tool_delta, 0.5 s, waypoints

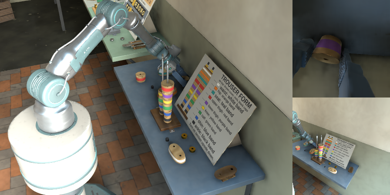R 180 1017 1509, 67 74 -8, 12 0 99, 55. Base. Camera 1041, -2 60 80, 100 4 0

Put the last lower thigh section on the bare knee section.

R500500499500500500485 B500499500
